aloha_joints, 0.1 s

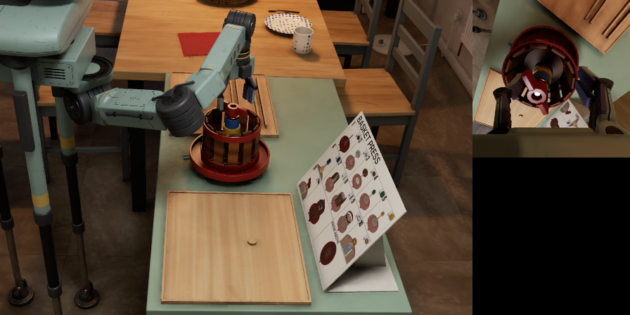R joints 42 107 -69 111 -66 102 -54, 620 125 206, 0 0 -100, 78 63 0, 90. Torso joints 585. Base. Camera 650 -1496 1187, -1 81 -59, 100 6 7
[0.737, 1.875, -1.207, 1.945, -1.145, 1.781, -0.943, 0.75, 0.585, 0.000, 0.000, 0.000]

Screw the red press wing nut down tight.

[0.745, 1.872, -1.204, 1.948, -1.145, 1.782, -0.946, 0.75, 0.585, 0.000, 0.000, 0.000]
